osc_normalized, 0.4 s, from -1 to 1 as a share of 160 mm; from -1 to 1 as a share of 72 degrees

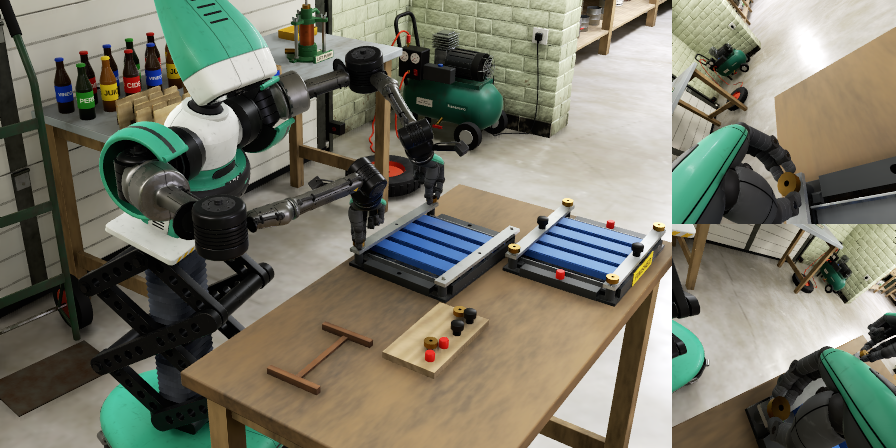R 440 40 63, 0 0 -100, -41 91 0, 18, tips 14 30 123, 24 64 125, 6 63 124, -10 40 64, -21 39 58. L 502 316 64, 0 0 -100, 8 -100 0, 18, tips 16 -31 123, 24 -64 125, 6 -64 125, -10 -40 63, -21 -39 58. Base. Camera 1132 -1456 940, -40 80 -45, 90 44 0

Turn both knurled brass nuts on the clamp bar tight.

[0.001, -0.004, 0.000, 0.000, -0.003, -0.543, 0.95, 0.005, 0.020, -0.010, -0.002, -0.010, -0.004, 0.000, -0.008, -0.004, 0.000, 0.000, -0.020, -0.002, 0.001, -0.017, -0.002, 0.000, -0.002, 0.000, 0.003, -0.539, 0.97, -0.002, -0.017, -0.007, 0.000, 0.007, -0.004, 0.001, 0.013, -0.001, 0.001, 0.001, -0.028, 0.006, -0.007, -0.020, 0.000, 0.000, 0.000]
